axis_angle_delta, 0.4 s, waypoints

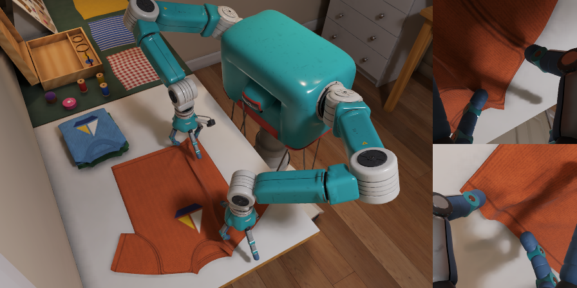R 379 -62 37, 0 -1 -100, 99 -15 0, 51, tips 0 -32 123, 96 0 109, 0 32 123, -96 0 109. L 453 306 32, 0 0 -100, -99 16 0, 55, tips 0 33 124, 94 0 110, 0 -35 124, -93 0 112. Base. Camera 803 655 982, -40 -51 -76, -80 61 0

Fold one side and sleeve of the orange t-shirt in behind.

right position: 1.3 -0.2 0.6; gripper: 5.1; thumb: 0.0 0.0 0.0; index: 0.0 0.0 0.0; middle: 0.0 0.0 0.0
left position: 0.4 -0.1 0.7; gripper: 5.3; index: 0.2 0.0 -0.2; middle: 0.0 0.1 0.0; ring: -0.2 0.0 -0.2
base: 0.0 0.0 0.0
